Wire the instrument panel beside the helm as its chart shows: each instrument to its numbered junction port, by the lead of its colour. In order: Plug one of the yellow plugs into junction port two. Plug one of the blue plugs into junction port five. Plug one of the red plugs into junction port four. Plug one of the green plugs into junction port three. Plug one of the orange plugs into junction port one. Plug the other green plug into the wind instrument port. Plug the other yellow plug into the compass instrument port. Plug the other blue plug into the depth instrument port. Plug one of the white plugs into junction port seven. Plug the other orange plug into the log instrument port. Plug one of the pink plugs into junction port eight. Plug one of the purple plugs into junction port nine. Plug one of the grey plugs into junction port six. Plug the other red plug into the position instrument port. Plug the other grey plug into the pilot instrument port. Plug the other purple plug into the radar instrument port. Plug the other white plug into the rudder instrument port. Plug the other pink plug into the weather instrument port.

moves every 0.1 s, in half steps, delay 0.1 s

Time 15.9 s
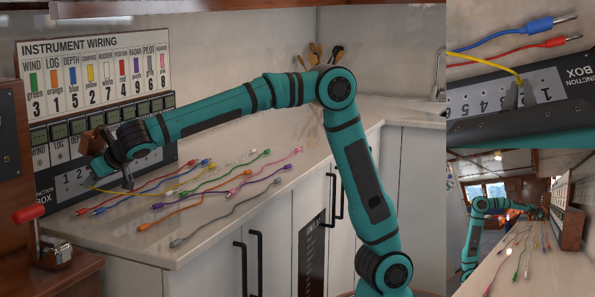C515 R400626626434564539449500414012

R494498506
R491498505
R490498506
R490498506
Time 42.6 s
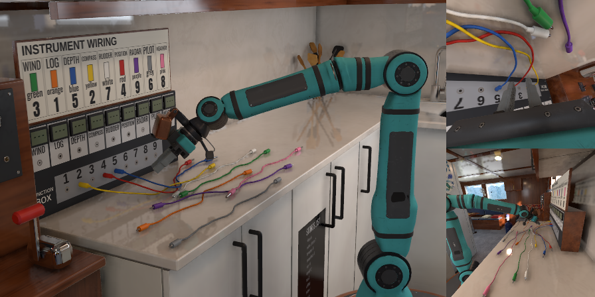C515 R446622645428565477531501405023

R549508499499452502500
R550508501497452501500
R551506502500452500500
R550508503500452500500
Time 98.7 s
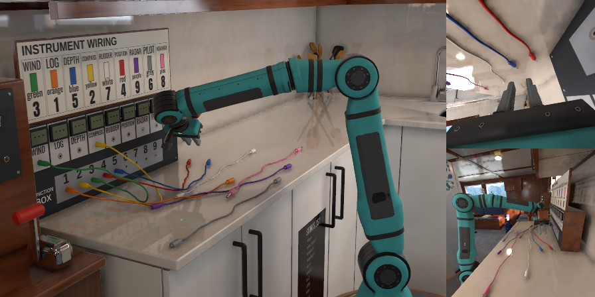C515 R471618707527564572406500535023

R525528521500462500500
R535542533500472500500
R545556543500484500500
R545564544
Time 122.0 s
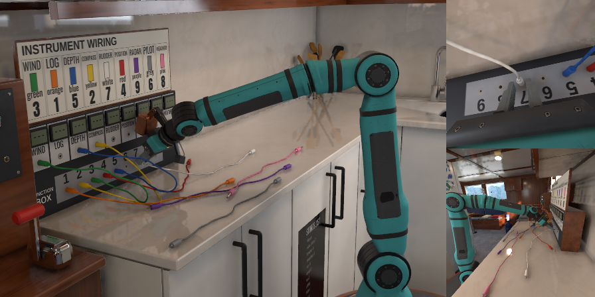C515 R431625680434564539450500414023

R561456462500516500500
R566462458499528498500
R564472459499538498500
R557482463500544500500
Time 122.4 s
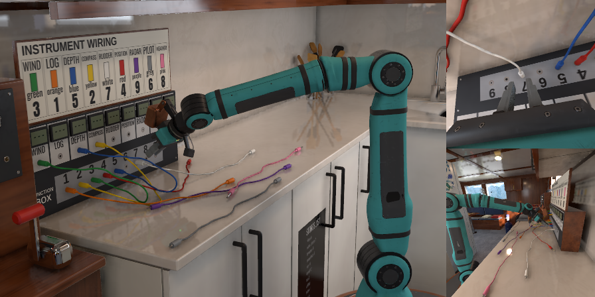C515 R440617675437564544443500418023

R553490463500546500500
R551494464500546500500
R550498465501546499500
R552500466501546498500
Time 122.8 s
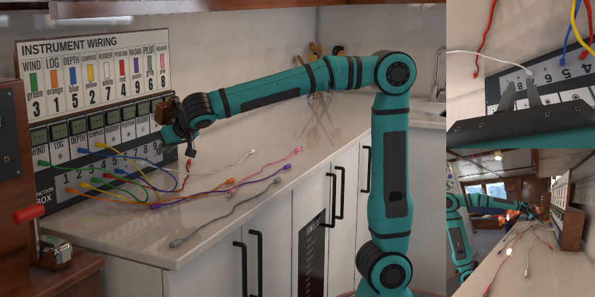C515 R450615669450564559423499436023

R552500466501546498500
R553502465500546500500
R553504465500548500500
R551506464499548497500
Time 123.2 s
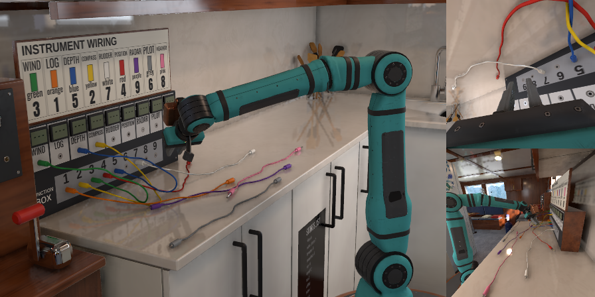C515 R458615663468564570409499459023

R552504464499548497500
R552504465501546498500
R553506464500546500500
R554504465500546500500
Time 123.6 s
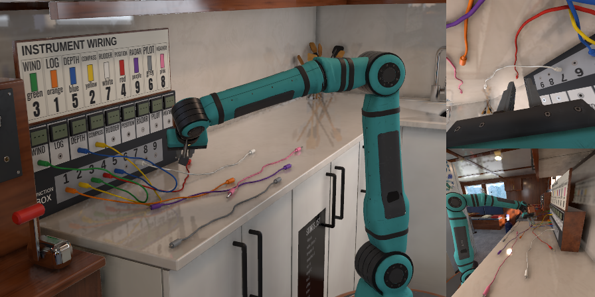C515 R467615658488564576401499486023

R553504464498546498500
R552506464500546498500
R552506465500546498500
R554506463500544498500
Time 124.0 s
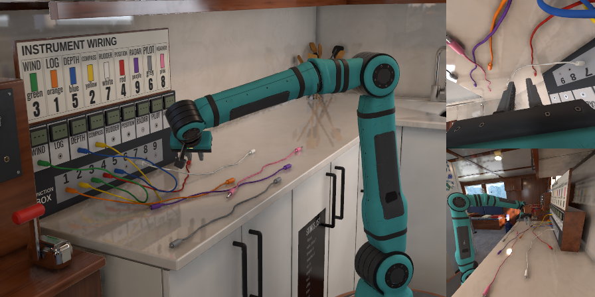C515 R476616652509564576401499513023

R555504461498538498500
R556506460499530498500
R550506465500520500500
R539504473500512500500
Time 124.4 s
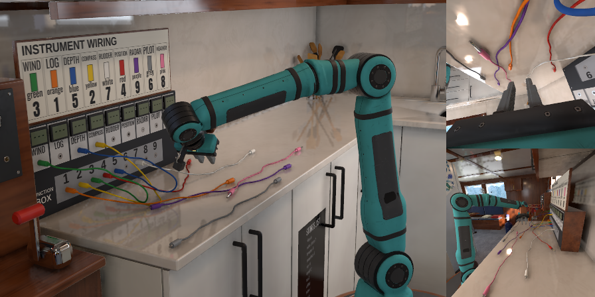C515 R485616646526564572406499535023

R525502481
hold
hold
hold
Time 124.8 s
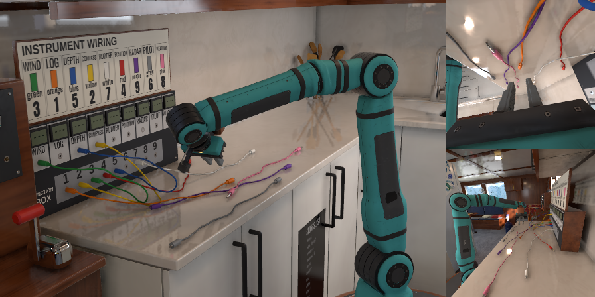C515 R490617642530564571408499540023

R506508508
R511516519500502500500
R519524533500508500500
R524530546500514500500
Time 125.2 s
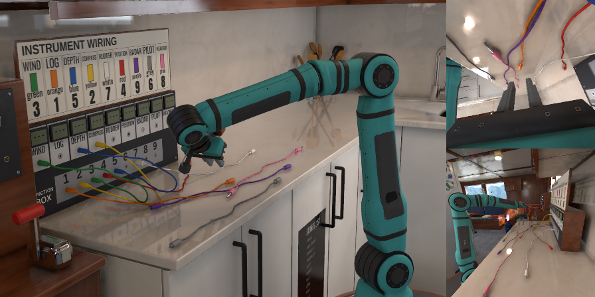C515 R491618644531564570409499540023

R529538559500522500500
R533548568500526500500
R533554571499528498500
R532556567499526498500
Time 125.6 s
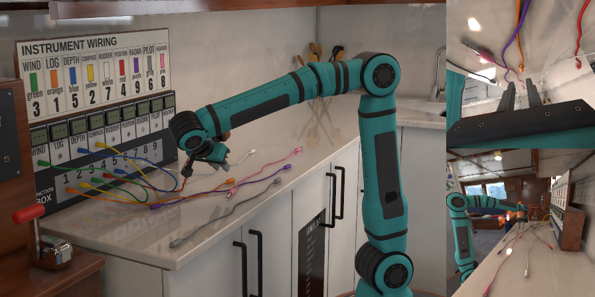C515 R495625655540564566415500552023

R525554550500520500500
R521550534500512500500
R513542518
R510532510
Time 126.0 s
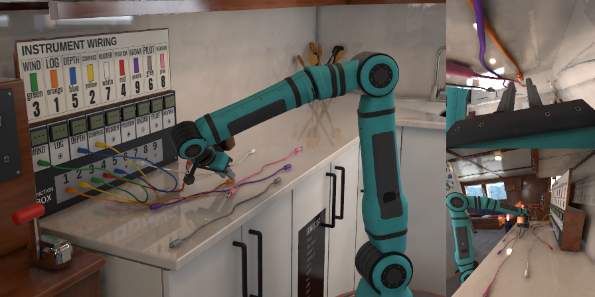C515 R499635664548564560421501561023

R505518503
hold
hold
R503500498500500500477
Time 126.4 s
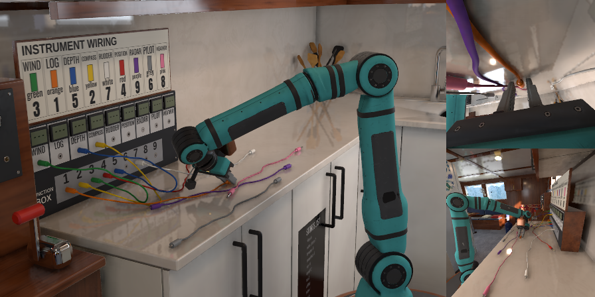C515 R500638665548564560421501561023

hold
hold
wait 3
R499488496
R495472491
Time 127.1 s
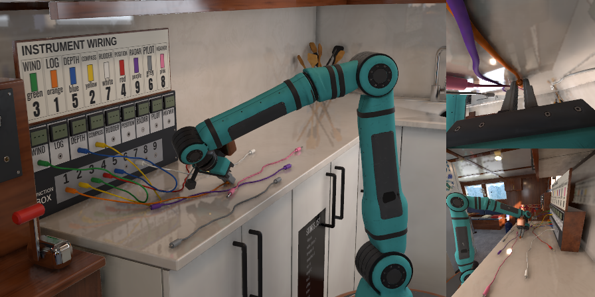C515 R500638665548564560421501561013

R485450484
R474438477501496502500
R454428467501490502500
R439426456500480500500
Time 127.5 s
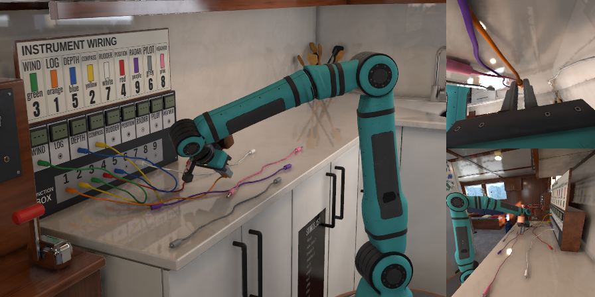C515 R497631663547564561421501561013

R426432451500470500500
R422440447500460500500
R423450449501456502500
R426456452501454502500
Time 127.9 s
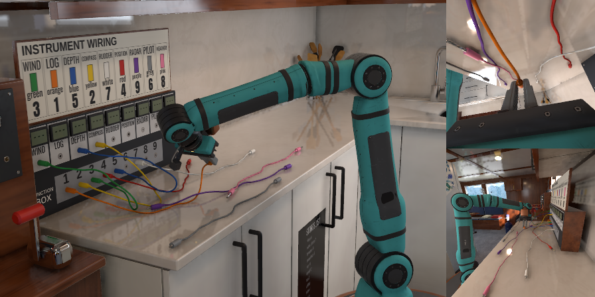C515 R485619655537564567412501548013

R428462454501454502500
R426466453501452502500
R425468452501452502500
R423470452500452502500
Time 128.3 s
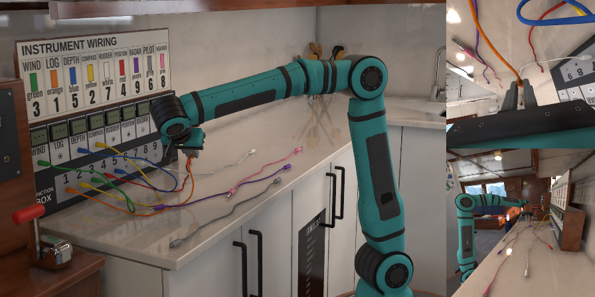C515 R472612647517564575403500522013

R424474451500452500500
R424474450500452500500
R423476451500452502500
R423474451500454502500
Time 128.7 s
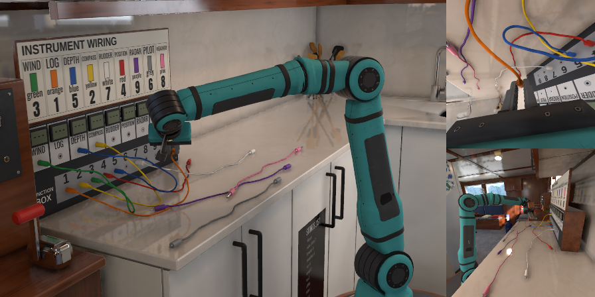C515 R458606639496564577400501494013

R424476450500454502500
R425476448500452502500
R425478448499452502500
R422476449499452502500
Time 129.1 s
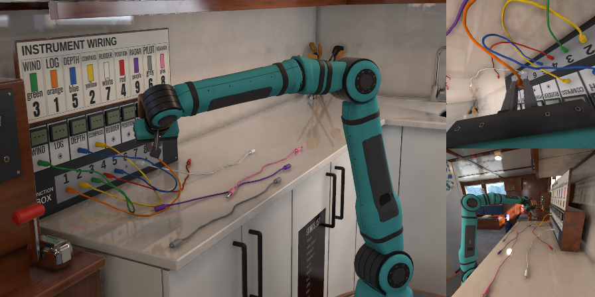C515 R444602630475564572406500467013

R422478449499452502500
R421478448501452503500
R424478448501452503500
R422480447499452502500
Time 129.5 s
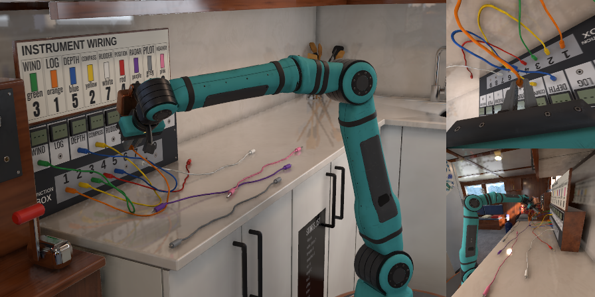C515 R430598622456564562419500442013

R417484444499454502500
R410488441499456501500
R402500449500462503500
R402516464500470503500
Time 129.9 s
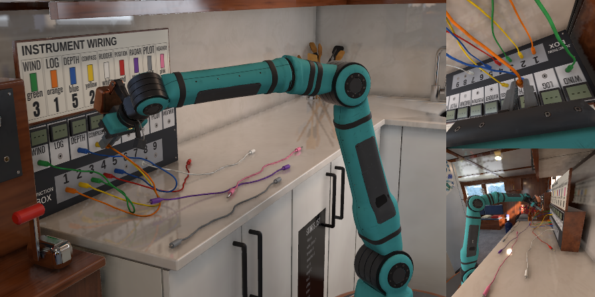C515 R415595612440564548437500422013

R414532490500482503500
R431540511500490500500
R451534520
R466522521
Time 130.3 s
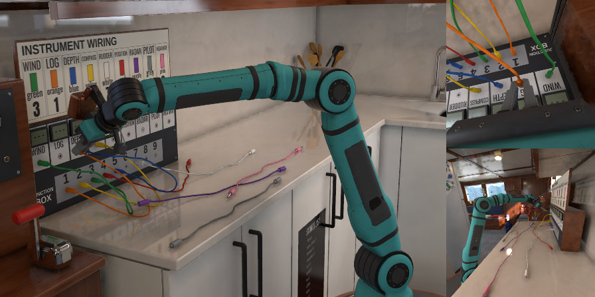C515 R399599609434564539449500414013

R483510510
R495504503
hold
hold
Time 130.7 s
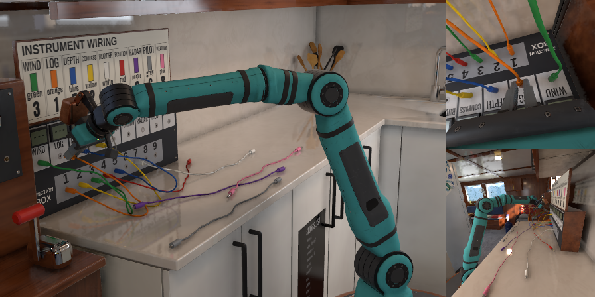C515 R394602611434564539449500414013

hold
hold
hold
hold
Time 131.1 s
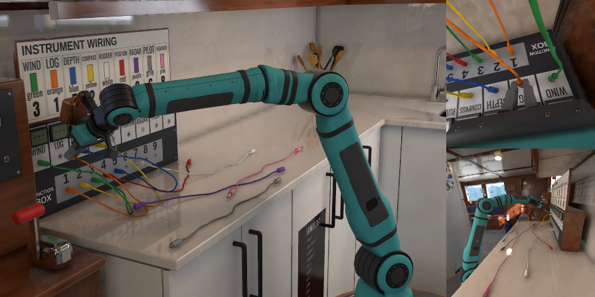C515 R394602611434564539449500414013

hold
hold
hold
hold
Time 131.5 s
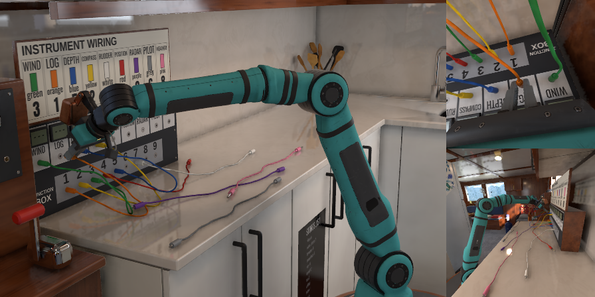C515 R394602611434564539449500414013

R502502499
R498502501
R494504501
R492504502500498500500
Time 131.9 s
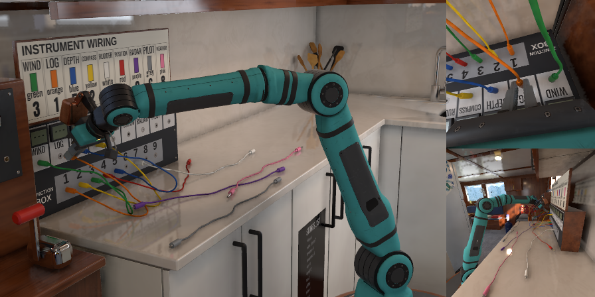C515 R394602612434564539449500414013

R492504502
R493502504
R493500504
R493500504
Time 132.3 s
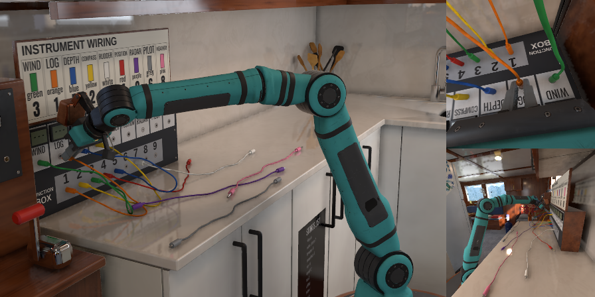C515 R392602612433564538450500413013

R493500504
R491500505
R490500506
R490500506
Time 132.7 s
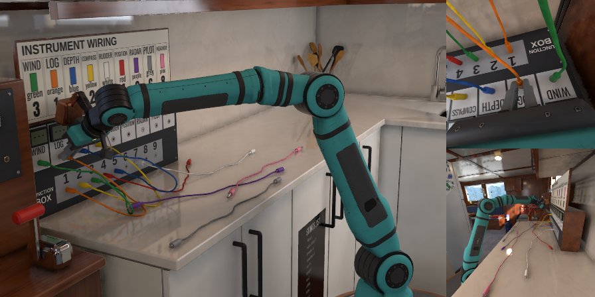C515 R391602613434565538450500413013

R490502506
hold
hold
hold
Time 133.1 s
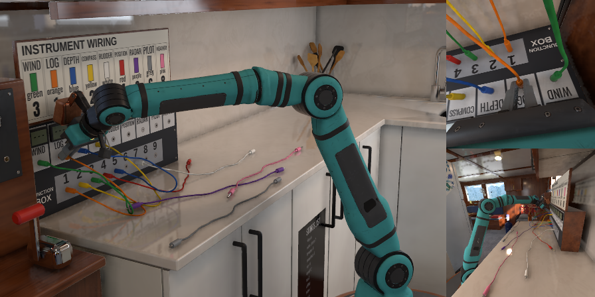C515 R390602614434565538450500413013

R499502498
R502502496501500502514
R502502496501500502510
hold
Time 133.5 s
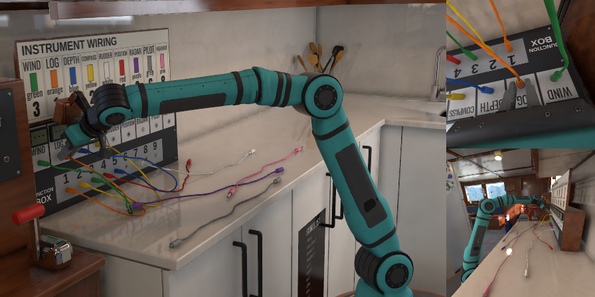C515 R389602614434565538450500413026

R505498497
hold
hold
hold
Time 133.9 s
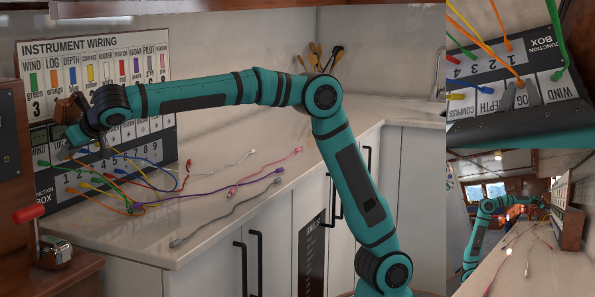C515 R389602614433564538450500413023

R514492492
R527480487
R545466481
R561460481500498500500
R583462492500492500500
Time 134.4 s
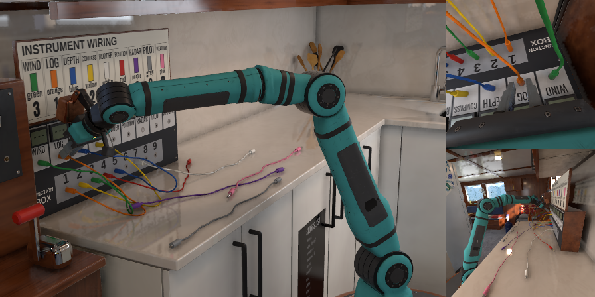C515 R393600612433564538450500413023

R601470507500484500500
R610484526500474500500
R609498540500464500500
R600510544500458500500
